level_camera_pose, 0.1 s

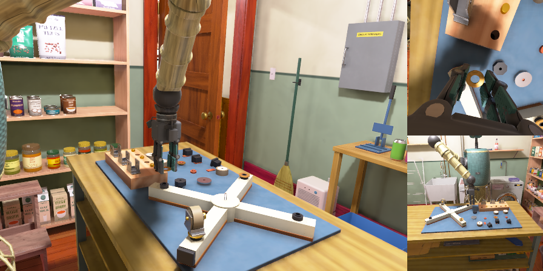R -106 340 917, 0 100 1, 84 0 54, 34. Base. Camera 449, 1 25 97, 100 -5 0
R473585479500600501584500554034 B500500500

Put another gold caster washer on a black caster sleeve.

R474587469500600500584500555000
